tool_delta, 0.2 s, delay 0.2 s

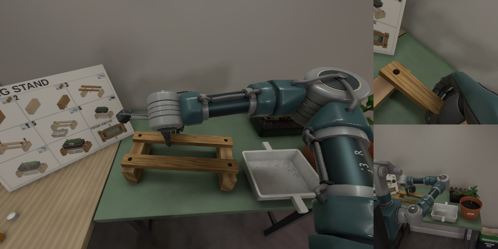R -61 383 344, 0 100 0, -1 0 100, 38, tips 15 20 125, 21 73 126, 4 73 125, -13 70 121, -28 72 109. Base. Head -3 43. Camera 475, 0 68 73, 100 0 0

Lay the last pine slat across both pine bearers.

R500500500500500500480t502530491i499482496m500493498r501495499l500497500 B500500500 E501500
